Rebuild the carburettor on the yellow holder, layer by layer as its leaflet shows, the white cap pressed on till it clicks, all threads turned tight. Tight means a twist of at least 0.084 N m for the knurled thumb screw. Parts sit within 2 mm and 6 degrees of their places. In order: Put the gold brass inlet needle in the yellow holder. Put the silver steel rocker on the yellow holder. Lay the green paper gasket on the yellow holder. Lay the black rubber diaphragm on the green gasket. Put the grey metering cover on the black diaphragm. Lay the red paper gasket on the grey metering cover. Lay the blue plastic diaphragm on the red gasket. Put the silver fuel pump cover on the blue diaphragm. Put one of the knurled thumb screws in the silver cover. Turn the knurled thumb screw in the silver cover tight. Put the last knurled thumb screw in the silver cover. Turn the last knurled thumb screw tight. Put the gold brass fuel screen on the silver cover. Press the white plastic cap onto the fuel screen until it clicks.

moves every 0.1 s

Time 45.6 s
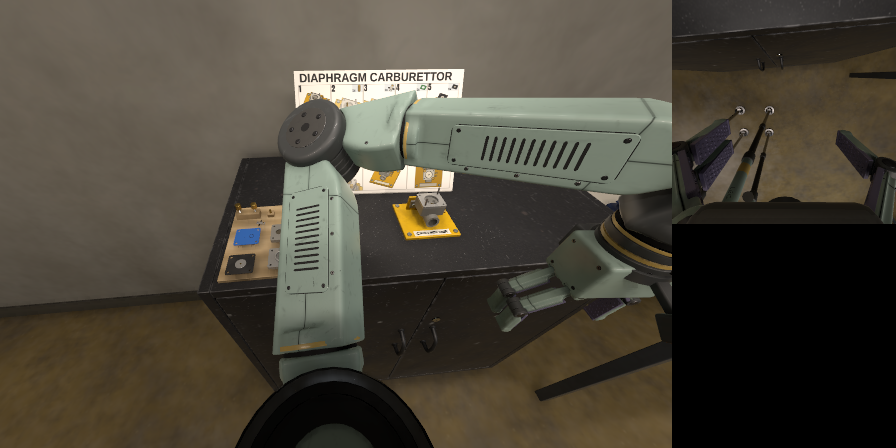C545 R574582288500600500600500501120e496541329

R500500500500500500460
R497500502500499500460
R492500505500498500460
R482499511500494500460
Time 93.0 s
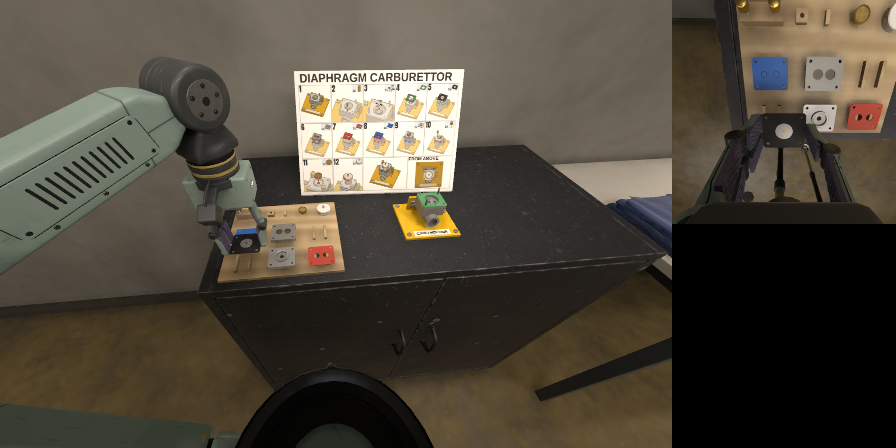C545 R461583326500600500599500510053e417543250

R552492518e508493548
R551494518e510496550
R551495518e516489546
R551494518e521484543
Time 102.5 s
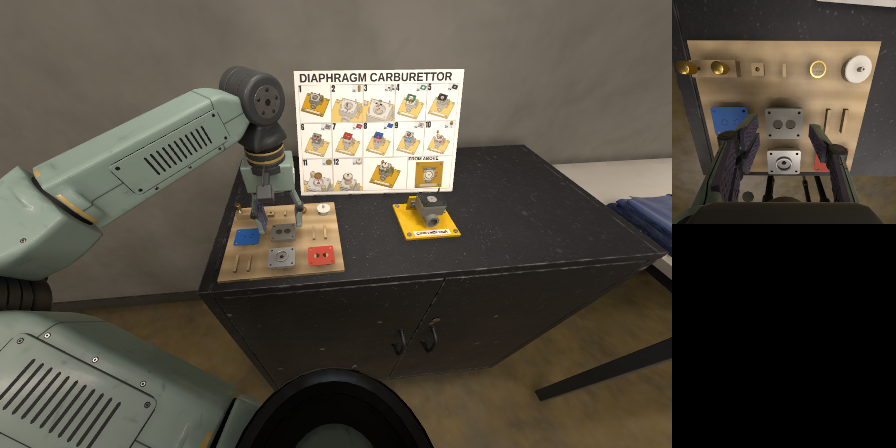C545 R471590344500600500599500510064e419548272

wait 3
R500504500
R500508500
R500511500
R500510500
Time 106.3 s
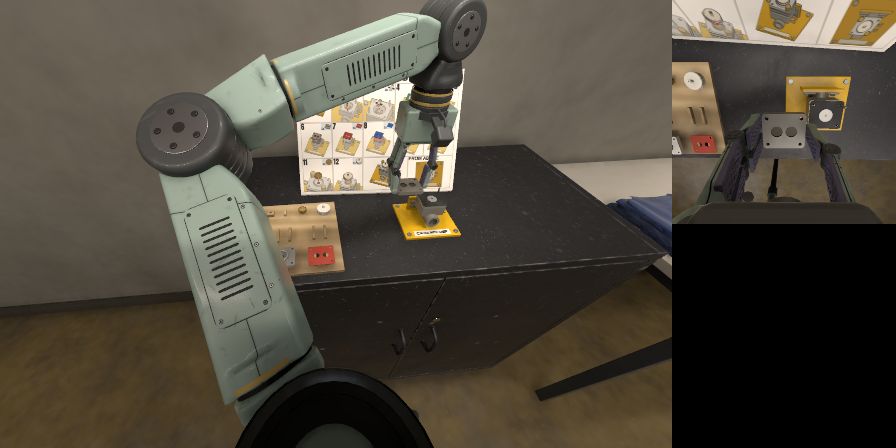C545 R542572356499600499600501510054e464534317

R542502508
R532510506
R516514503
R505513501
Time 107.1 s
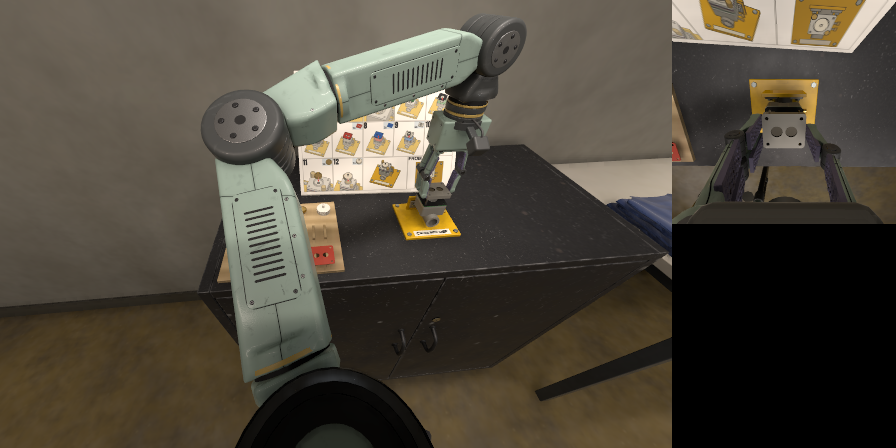C545 R555577358500600500600500510054e475536323

hold
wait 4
R500500501
hold
R499500501
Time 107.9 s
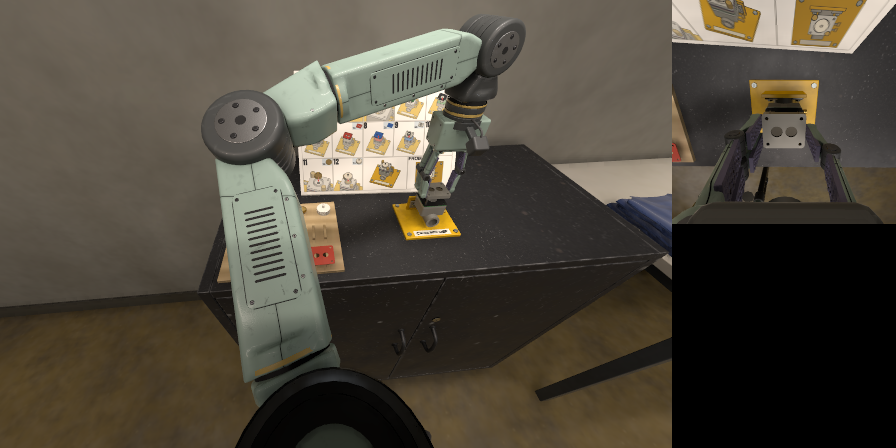C545 R555577358500600500600500510054e475536323

hold
hold
hold
R501500500
hold
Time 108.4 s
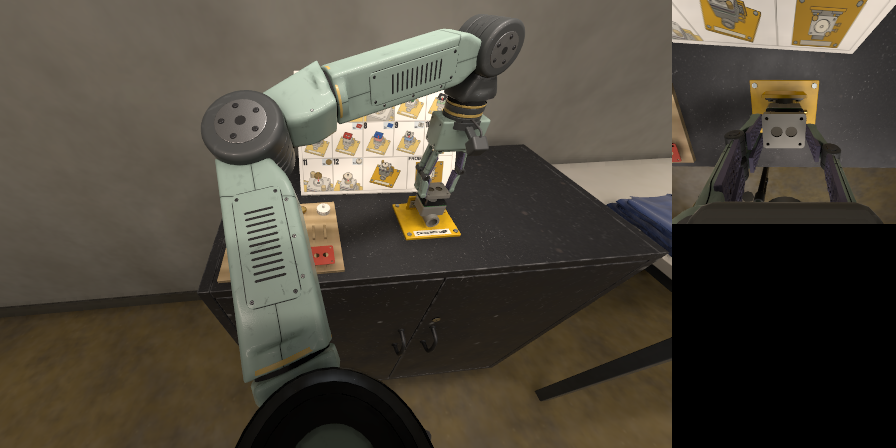C545 R555577358500600500600500510054e475536323

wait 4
R500500499499501500500
R500501499498501500500
R500502500
hold
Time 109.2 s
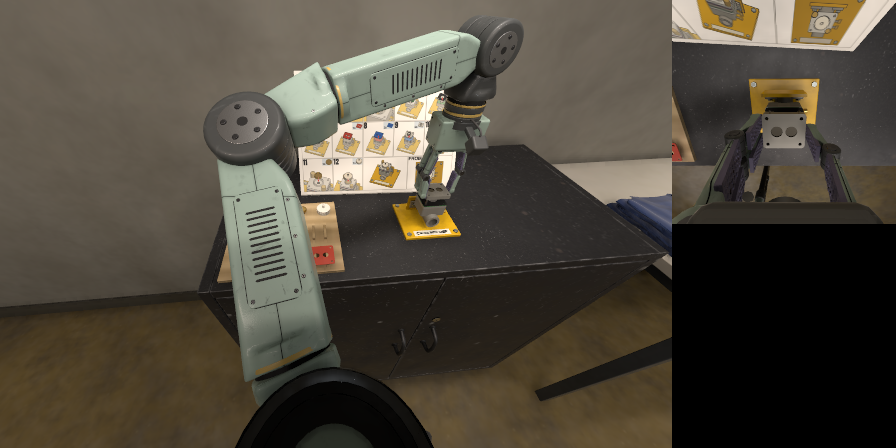C545 R555578358500600498600500509054e475537324

R500502500
R500503500
R500504500
R500504500
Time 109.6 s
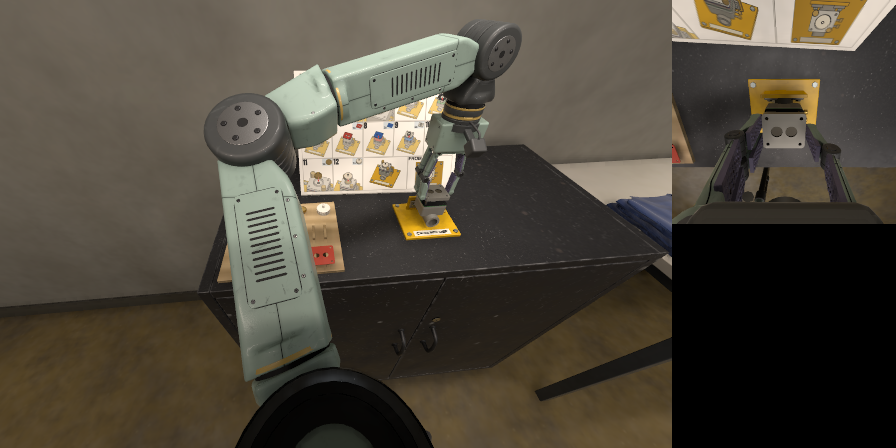C545 R555579358500600498600500509054e475537324

R500504500
R500505500
R500505500
R500504500
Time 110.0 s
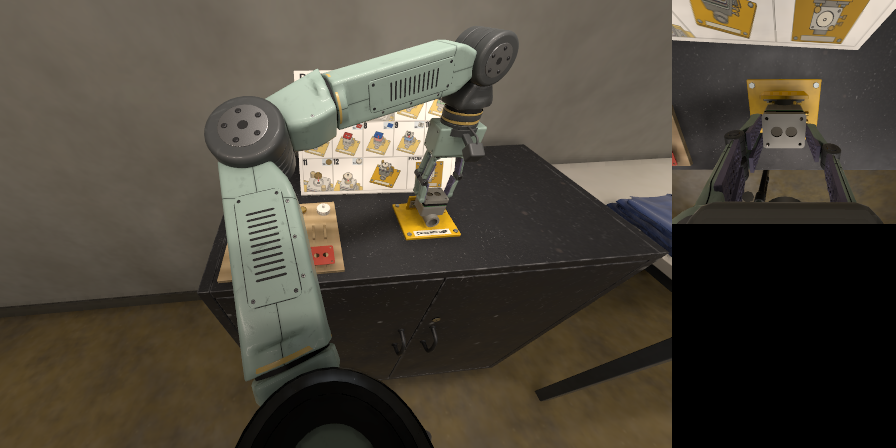C545 R555581358500600498600501509054e474538324

R500503500
R500502500
hold
R500501499
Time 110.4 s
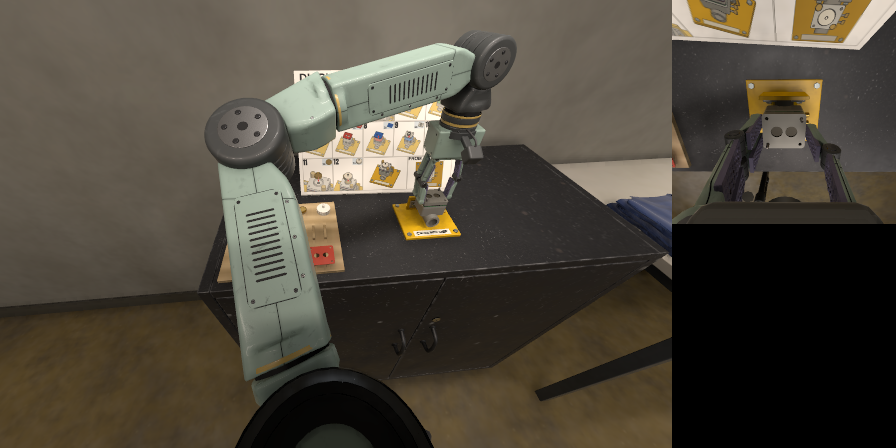C545 R555582358500600498600501509054e474539324

hold
hold
hold
R500501500499500501510
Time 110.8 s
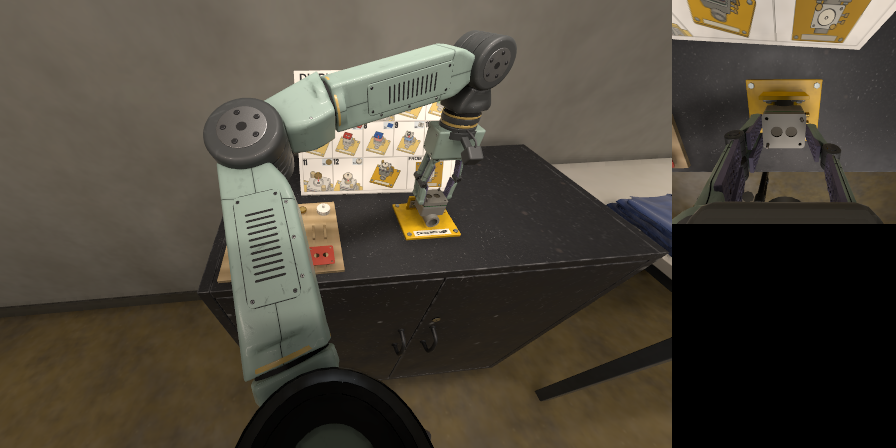C545 R555582358500600498600500509054e474539324

R500501500499500501507
hold
hold
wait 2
R500494500
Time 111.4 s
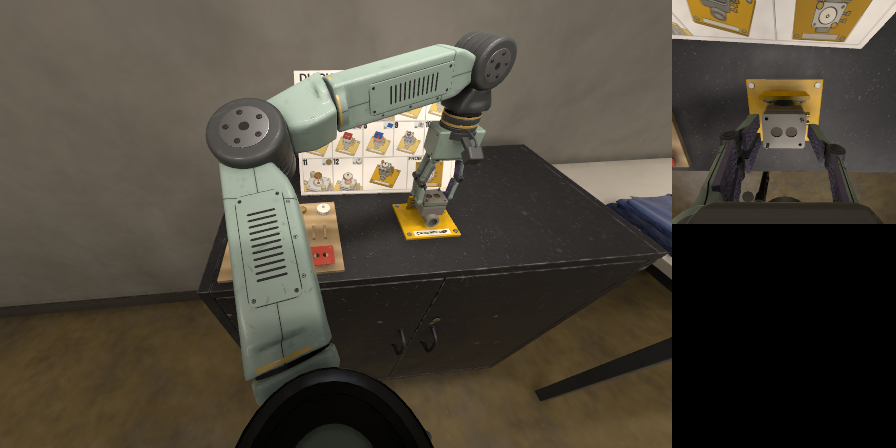C545 R555582358499600498600501509061e475539324

R499487500
R495479497
R487476493501500500503
R472484487
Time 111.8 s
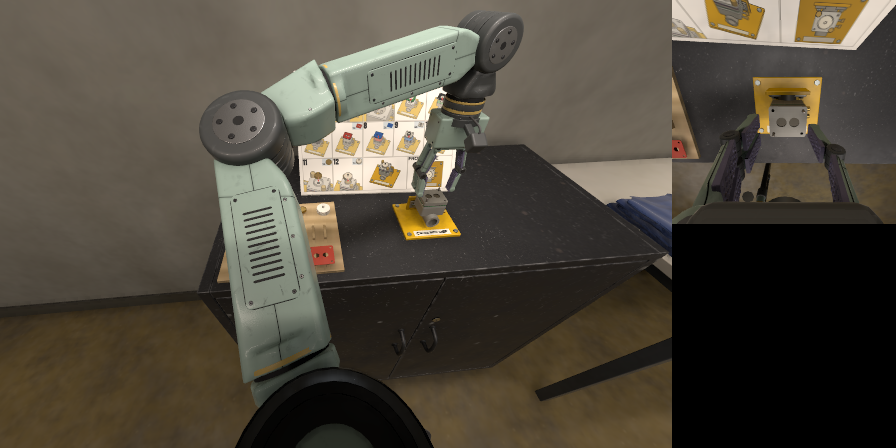C545 R553575357499600498600501509061e473536322

R460496481e460496480
R454504479500499500500
R453506477
R453506477
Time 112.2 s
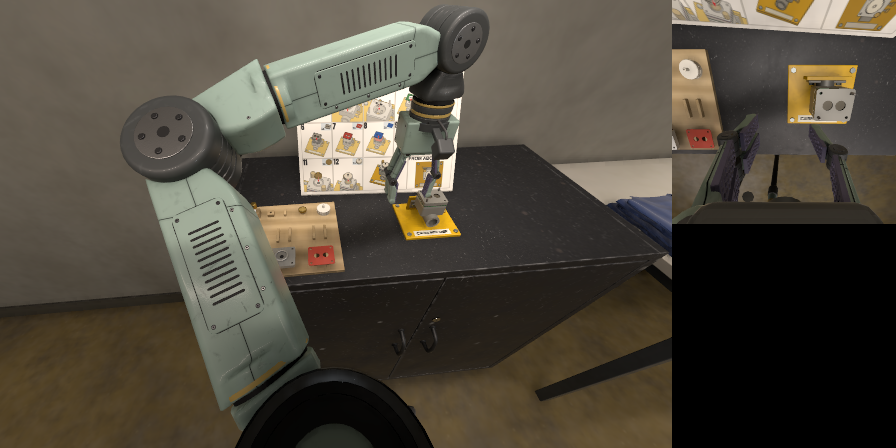C545 R536575349500600500600501510064e456536313

R452506477
R452506477500500500500
R453506477
R453507477e462514465
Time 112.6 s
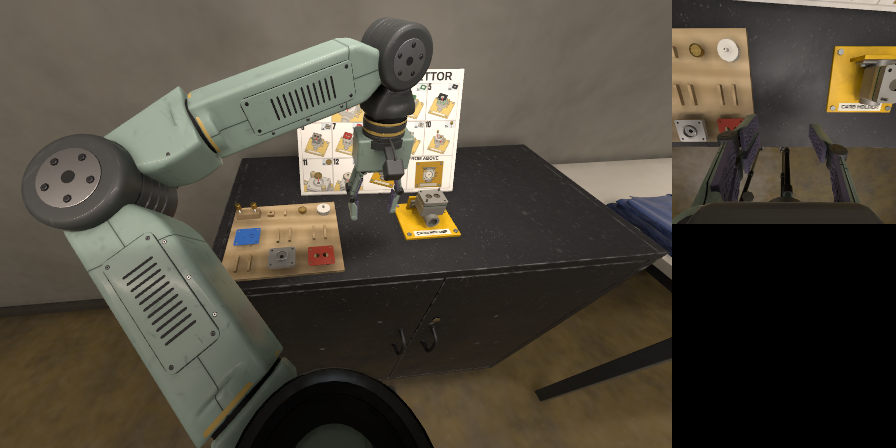C545 R517577339500600501600500510064e438541301

R453507477e464514462
R453508477e466515459
R456511479e471506453
R469521485e479505462
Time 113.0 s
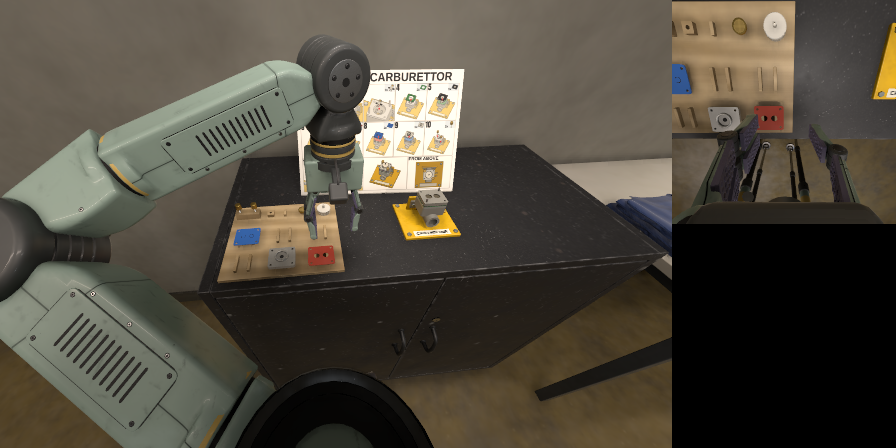C545 R498581330500600500600500510064e425546284

R483528491e486510478
R494526497500500500500e493513494
R498517500e496508498
R500509500
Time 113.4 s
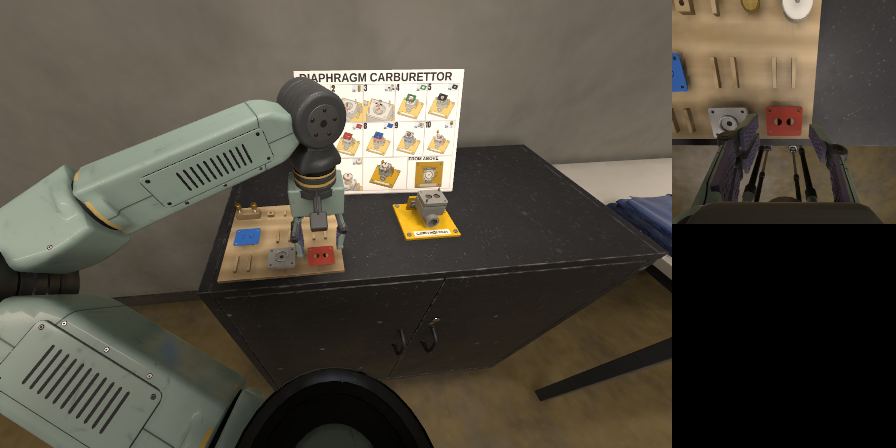C545 R493590328500600500600500510064e420550278

R500505500
hold
hold
hold
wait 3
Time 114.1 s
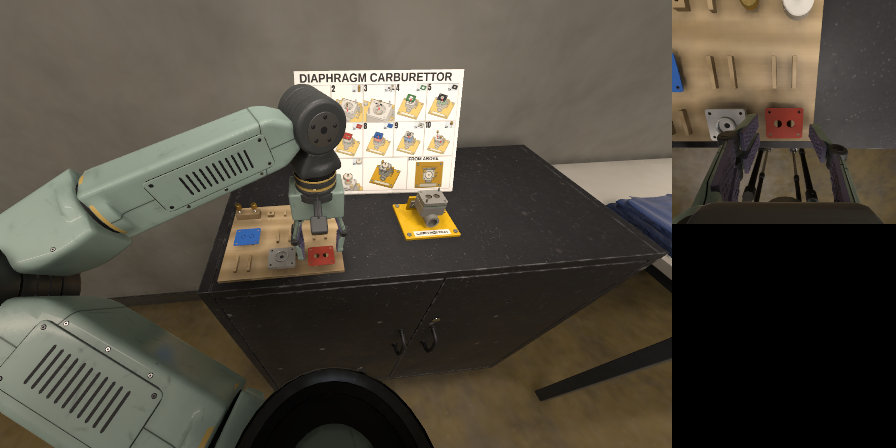C545 R493592328500600500600500510064e420550278

hold
R500506500
R501512500
R501513501
R500509501
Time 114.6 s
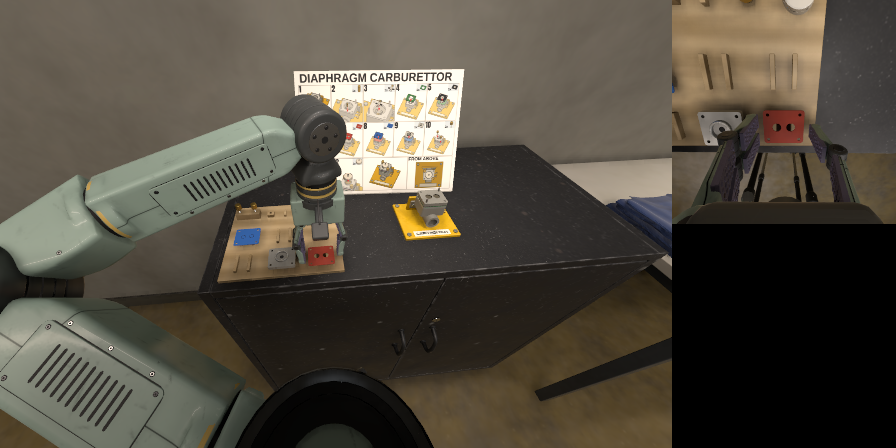C545 R493595328500600500600500510064e420552279

R500506500
hold
R500501500
hold
R500500500500500500487
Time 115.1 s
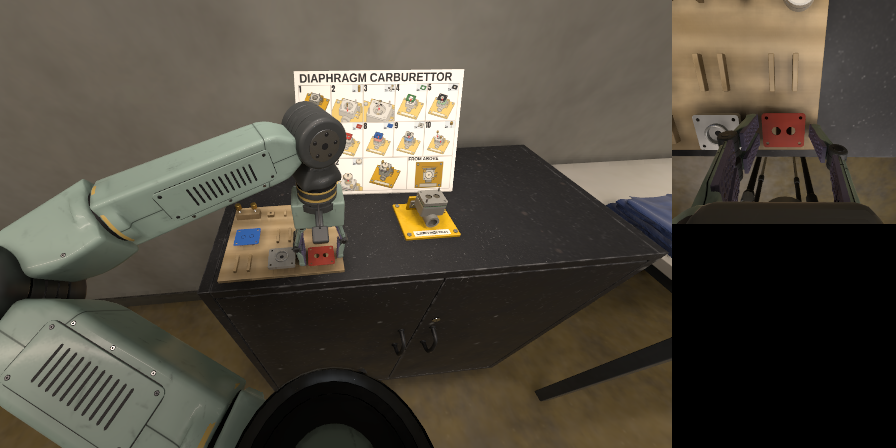C545 R493597328500600500600500510064e420553279

hold
hold
hold
hold
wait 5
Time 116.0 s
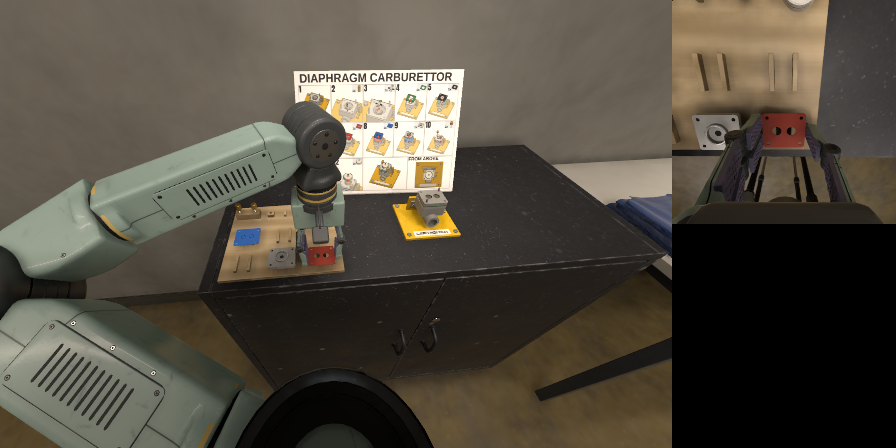C545 R493597328500600500600500510054e420553279

R500494500
R500487500
R500476500
R503467502
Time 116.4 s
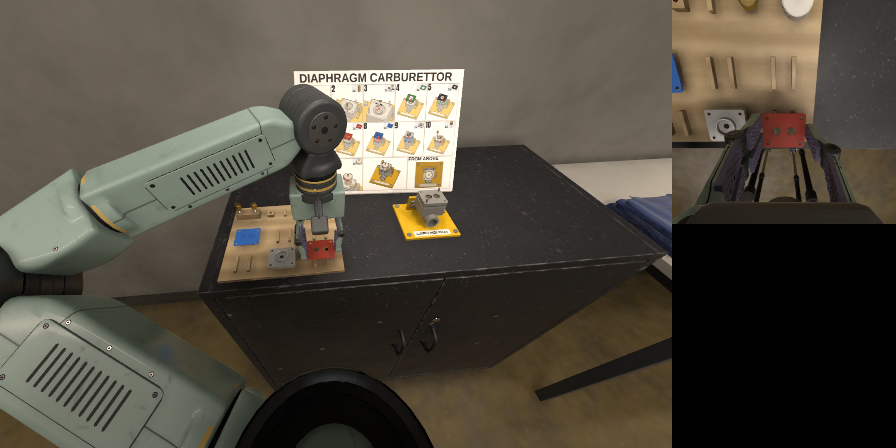C545 R493590328500600500600500510054e420551279

R515464508
R529468514e523472525
R540479519e530473533
R545488522e533478537
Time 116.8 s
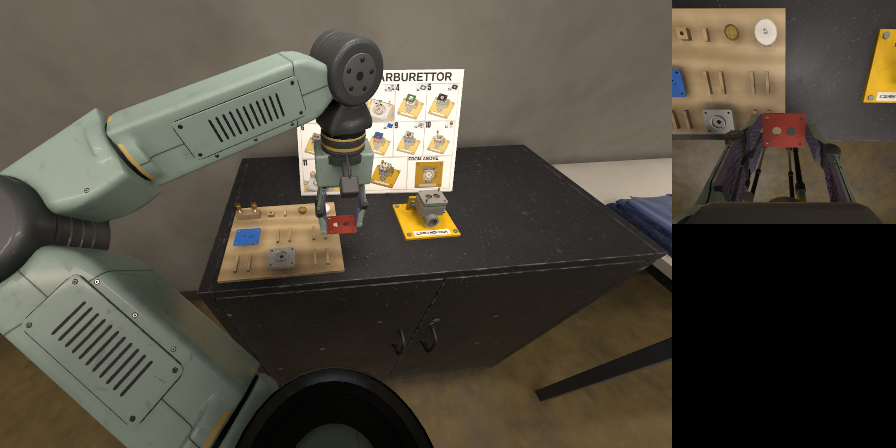C545 R506578334500600500600500510054e429540288

R548493523e536482538
R549494524e538487538
R549494523e539500543
R548494523e540504541
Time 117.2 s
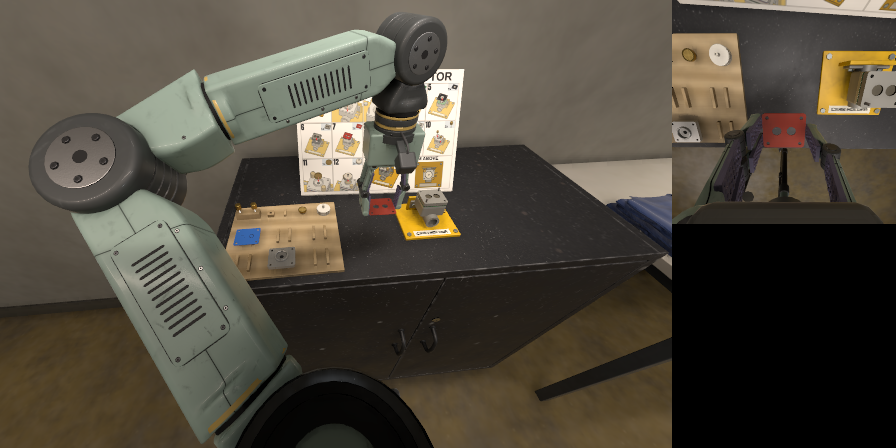C545 R526575344500600500600501510054e445536304

R548494523e542498534
R548494524
R548493524
R546495523
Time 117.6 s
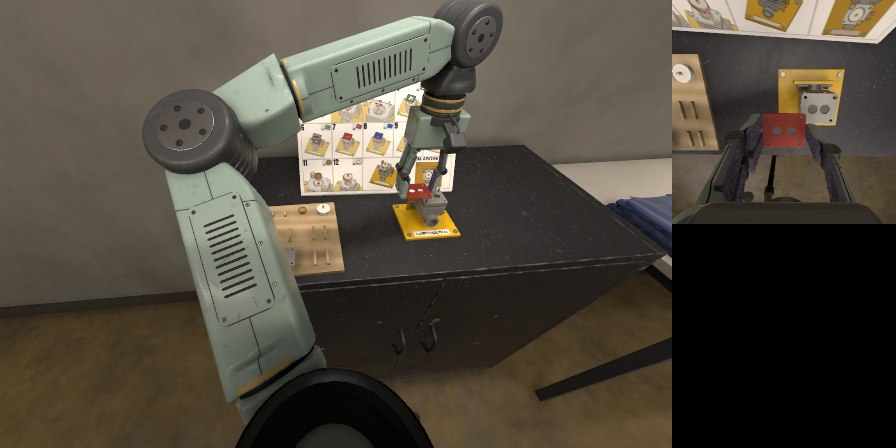C545 R545573353500600500600501510054e463534317

R539503519
R528512513
R514515508
R505514503
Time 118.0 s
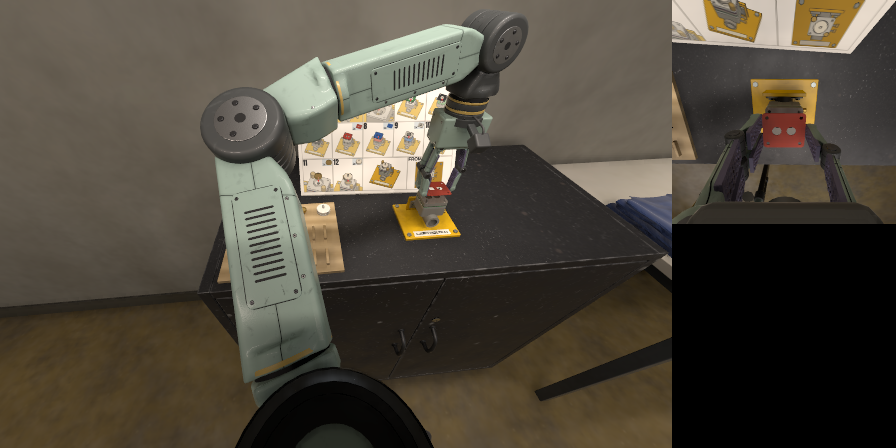C545 R556577358500600500600500510054e475536323

R500510501
R499506500
hold
hold
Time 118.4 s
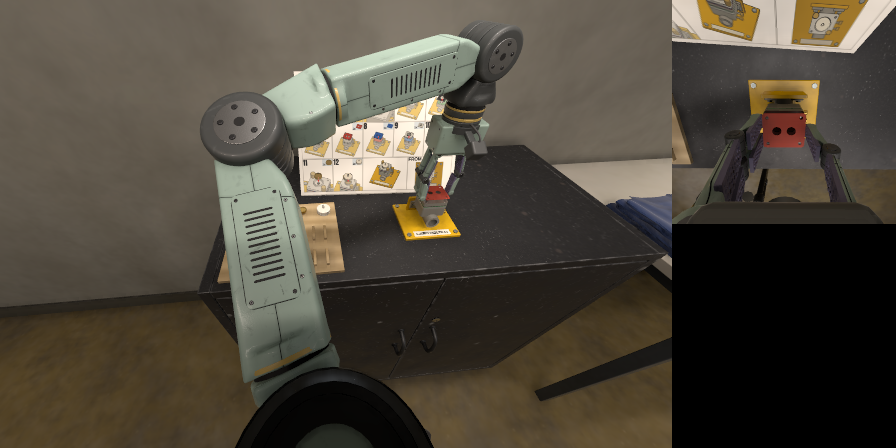C545 R555579358500600500600500510054e474537323

hold
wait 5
R500501500501500501500
hold
R500502500
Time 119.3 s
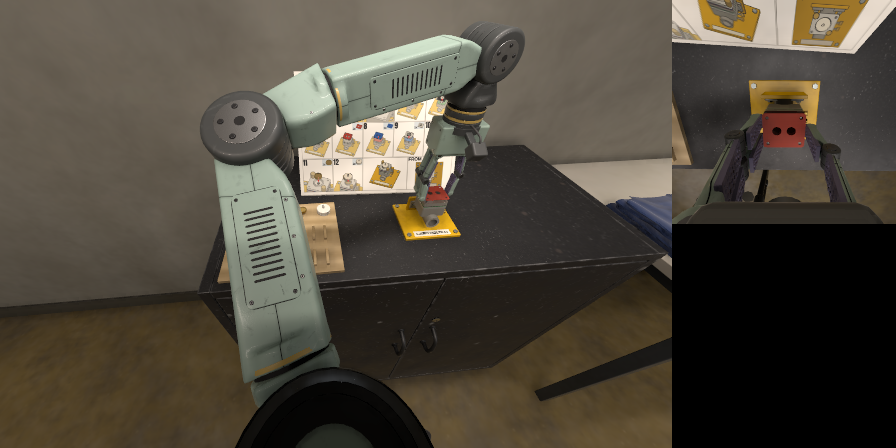C545 R555579358499600501600501510054e474537323

hold
R500502500
R500502500
R500503500
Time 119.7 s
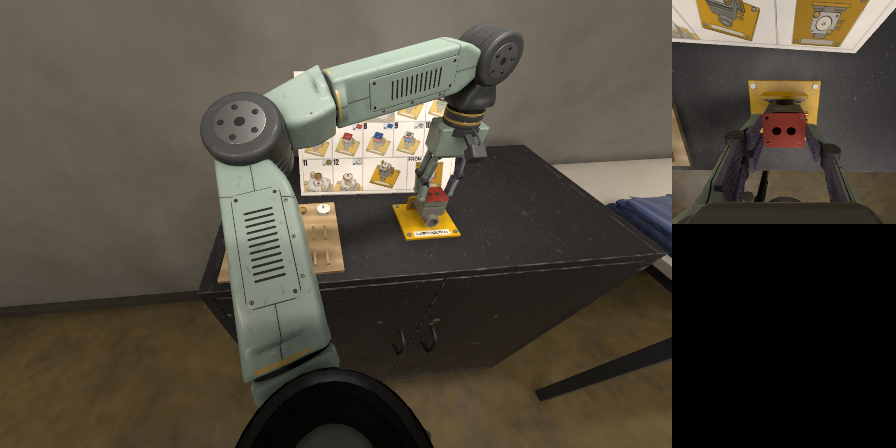C545 R555580358499600501600501510054e474537323

hold
R500502500
R500502500
hold
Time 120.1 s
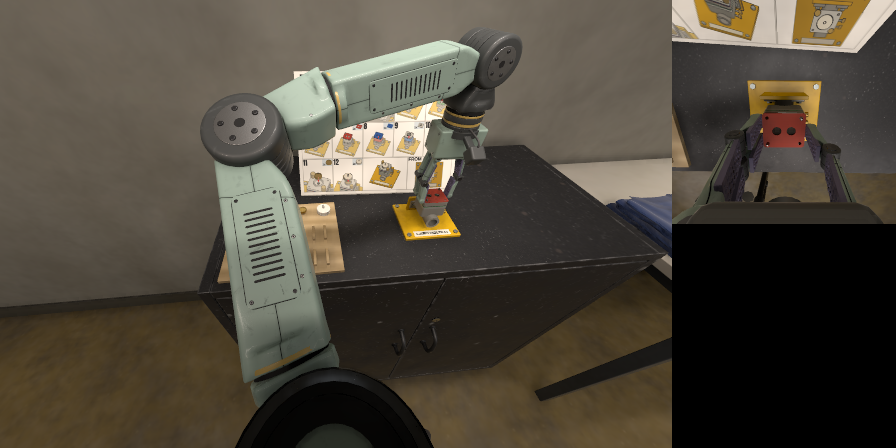C545 R555581358499600501600501510054e474537323

R500501500
hold
hold
R500500500500500500507
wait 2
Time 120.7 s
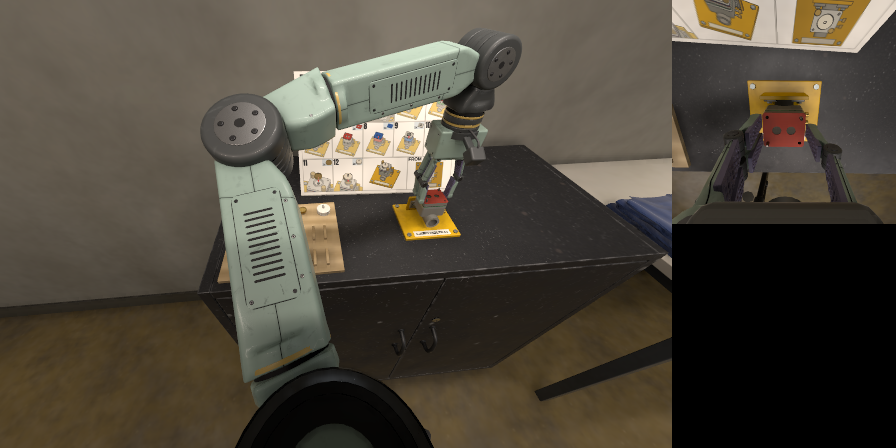C545 R555581358499600501600501510058e474537323

hold
hold
hold
R500494500
R498487500500500500503
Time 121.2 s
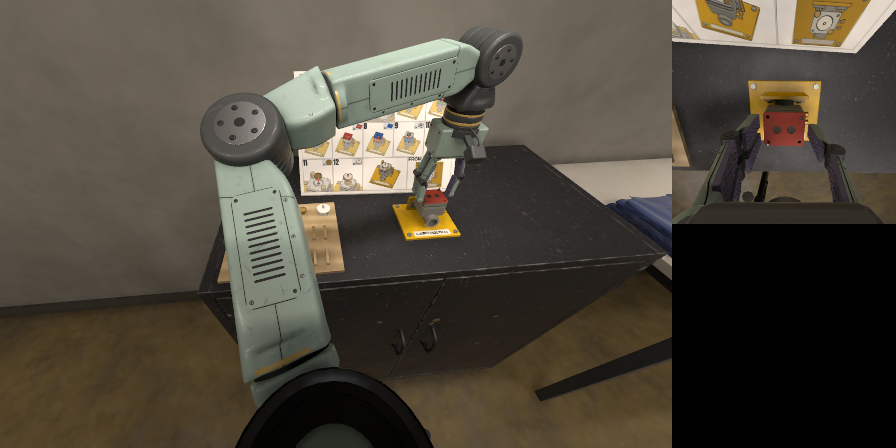C545 R555580358499600501600501510061e474537323

R490481498
R479480497
R462488494
R450499492e457501479
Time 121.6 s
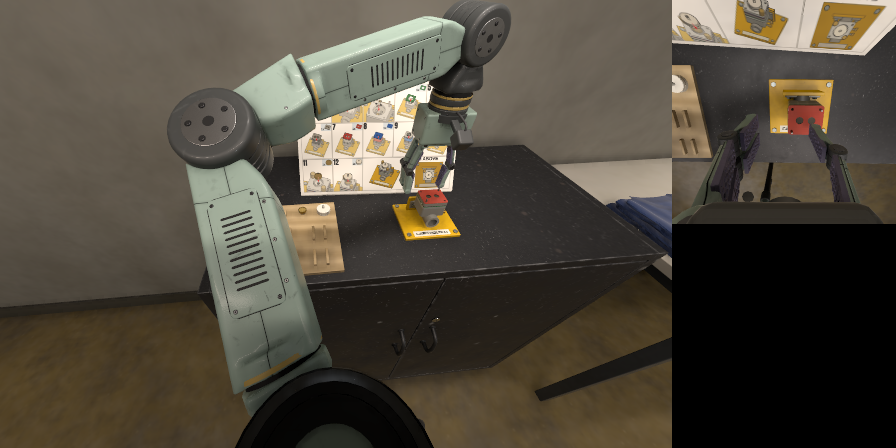C545 R544574356499600502600501510064e468535320

R443505491e451505475
R443506491e453508474
R444506491499500500500e455511473
R443506491
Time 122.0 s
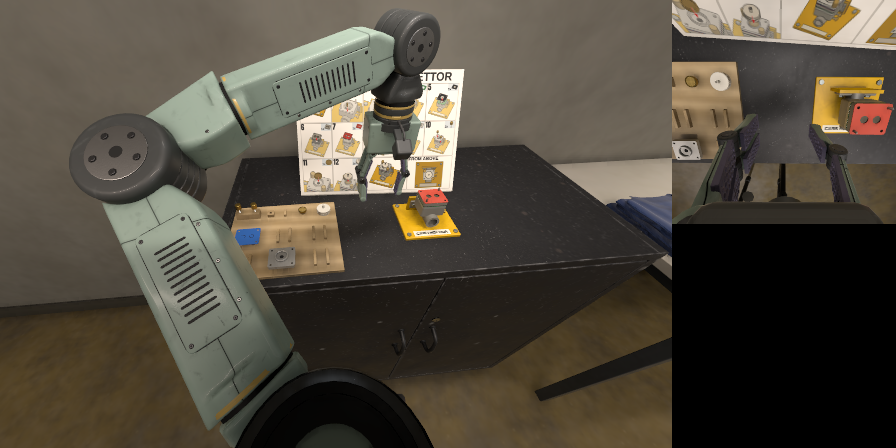C545 R521576353500600502600500510064e448538309

R442506491
R442506490
R444506491
R443506491
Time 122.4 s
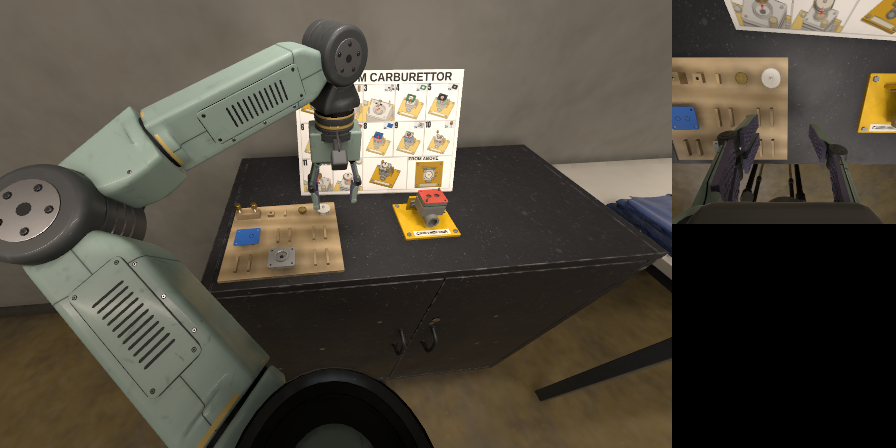C545 R497578349500600501600500510064e432544296

R443506491499500500500e473506460
R443506490e477498455
R443506490e480501458
R443506491e484501459
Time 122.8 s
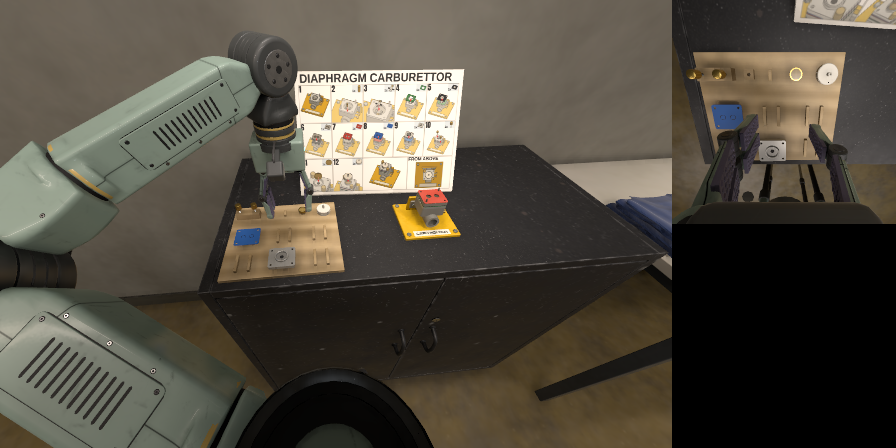C545 R474581345501600501600499510064e422547279

R443506491e487499459
R445507491e489503464
R456514493e490511475
R470521496e492514484
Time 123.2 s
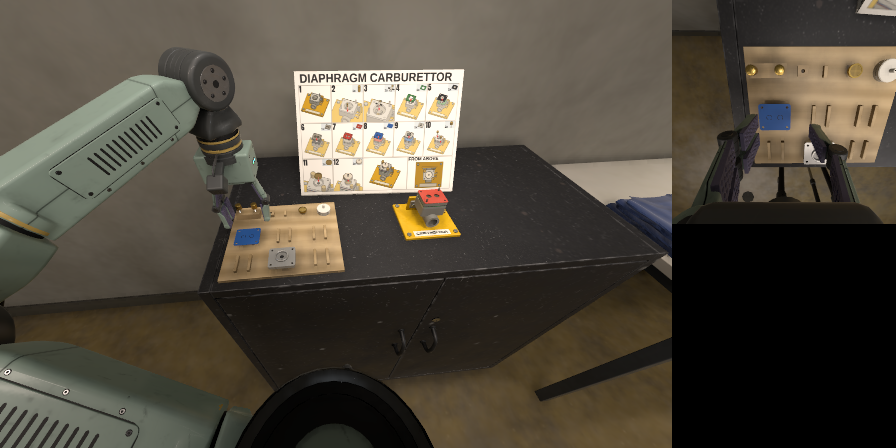C545 R454585342501600501600499510064e417549264

R485521498499499501500
R496516499
R500511500
R500506500
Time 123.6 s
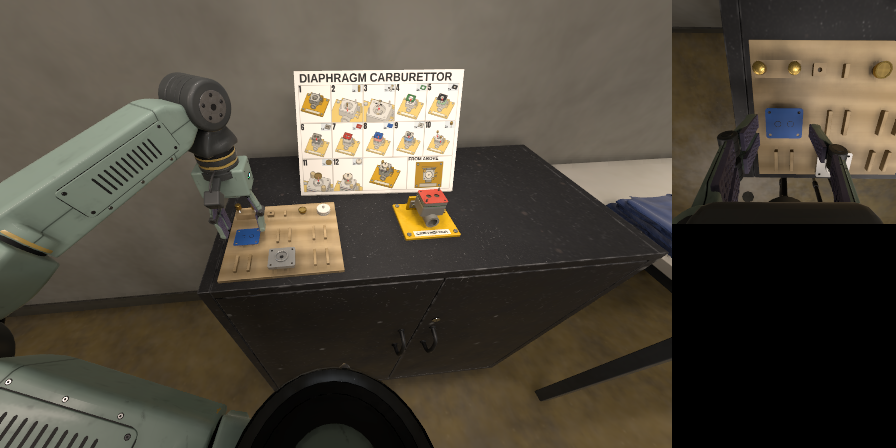C545 R452591341500600500599500511064e415553262

R500502500
hold
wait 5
R500506500
R500512499
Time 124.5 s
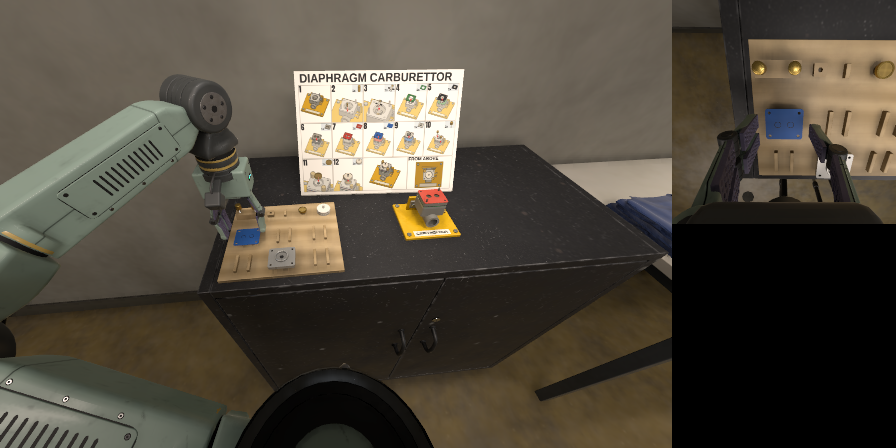C545 R452592342500600500599500511064e415553262

R500513499
R500509500
R501505500
R500504500
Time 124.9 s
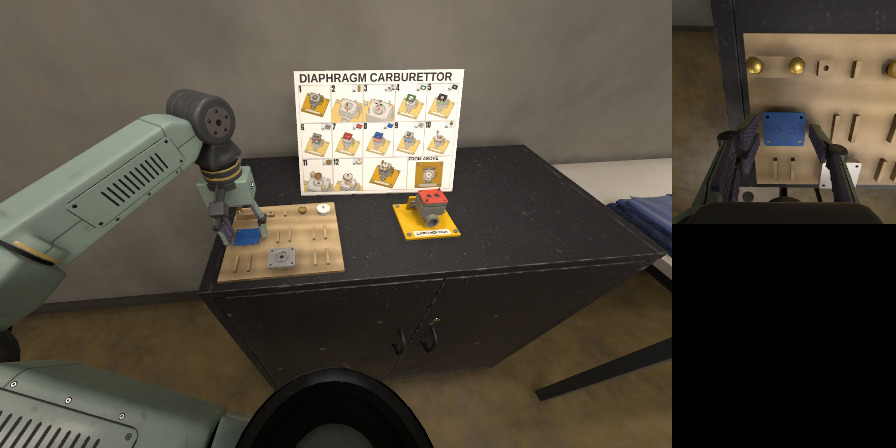C545 R452597341500600500599500511064e414555262

R500502500
hold
R500500500500500500487
hold
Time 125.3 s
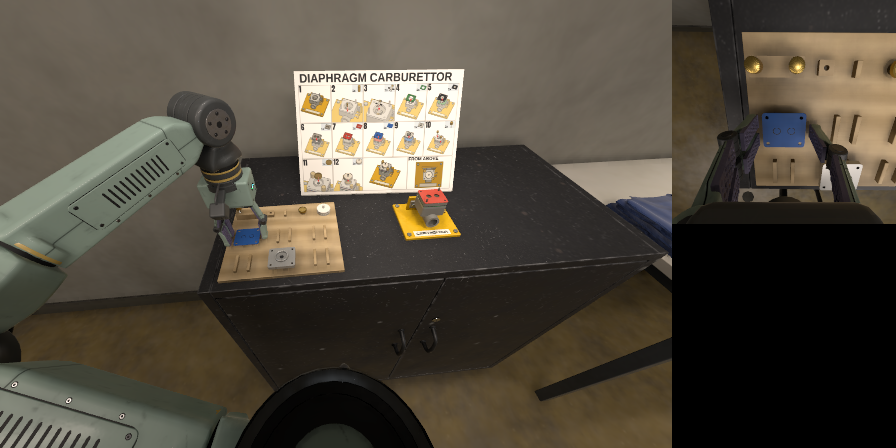C545 R452597341500600500599500511062e414556261

R500500500
hold
hold
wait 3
R500494500
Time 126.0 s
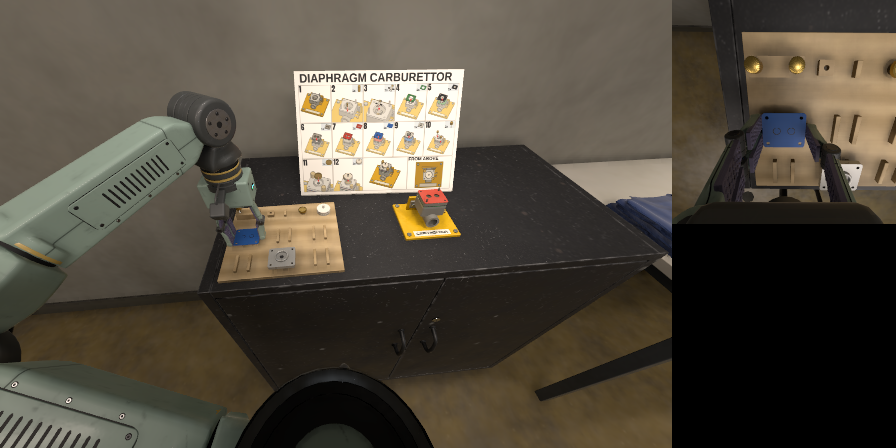C545 R452597341500600500599500511053e414556261

R500486500
R502475501
R507468501
R522469503
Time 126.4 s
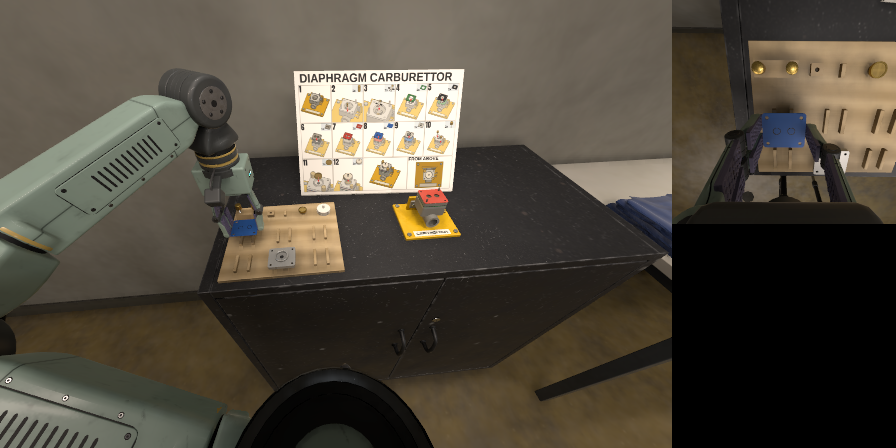C545 R453588341500600500599500511053e416551263

R537477506
R548486508e514481526
R552491508e515482528
R553494508e517484530
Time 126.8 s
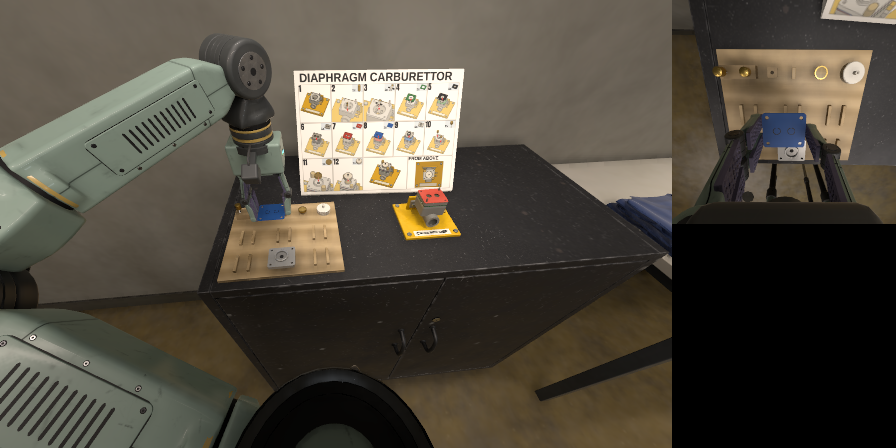C545 R470581344499600500599501511053e421543273

R554495509e519485531
R553495509500501499500e521486532
R553494509e523486532
R553494509e524495537
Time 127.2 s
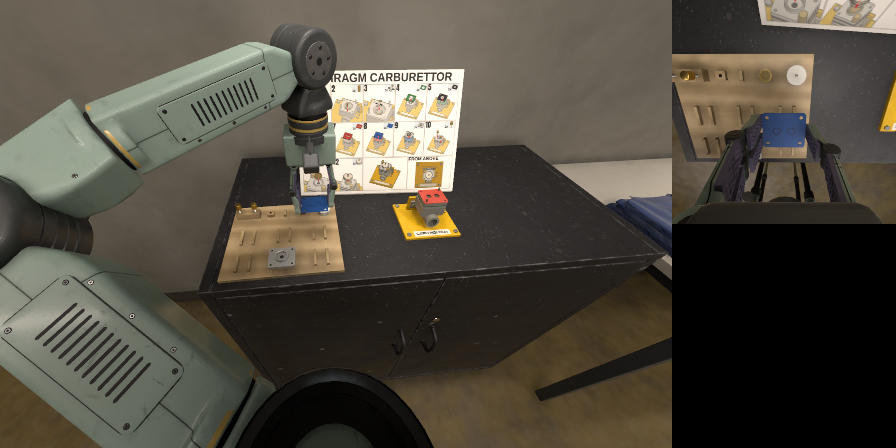C545 R493579348500600500600500510053e430537286

R552494509e525502540
R553494509e529500539
R553494508e532492532
R552495508e534498534
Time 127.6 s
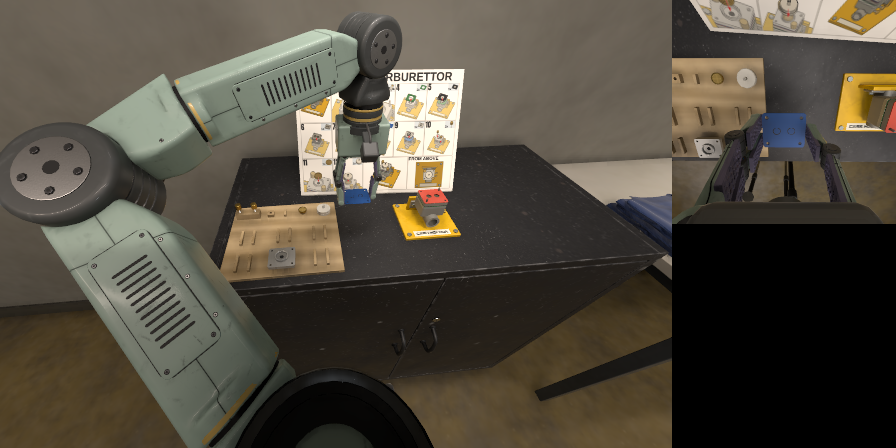C545 R514576351500600500600500510053e442536302

R553494509e537504536
R553495509e539502532
R553495508
R553494508
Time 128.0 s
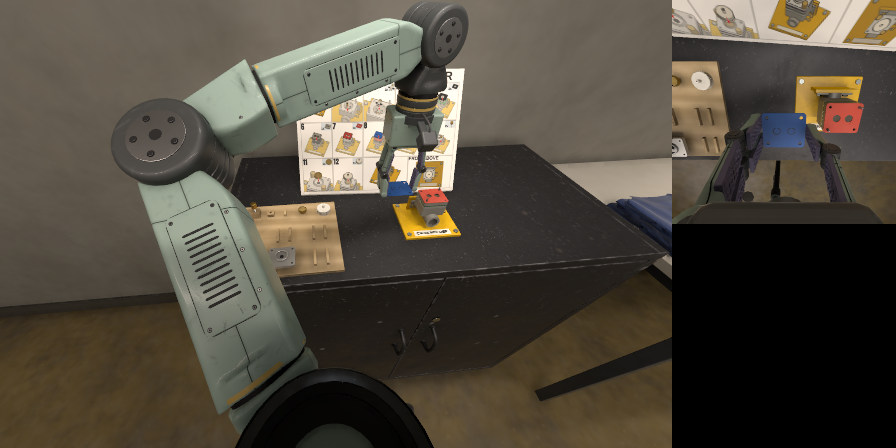C545 R536574355500600499600500510053e459535315

R551495508
R542503507
R531511505
R515515503
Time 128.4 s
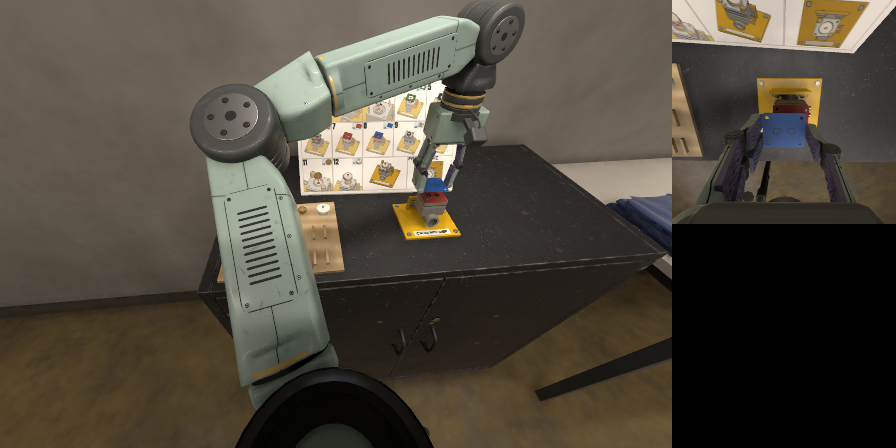C545 R554574358500600499600501510053e474535322

R505514501
R500510500
R499505501
R500502501
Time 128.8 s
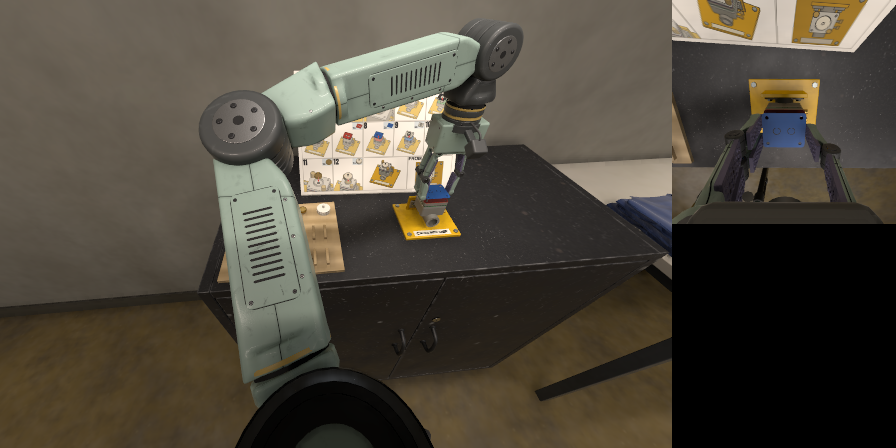C545 R555579358500600500600500510053e474536323

R500501500
hold
hold
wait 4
R500501500501500499500e497504501
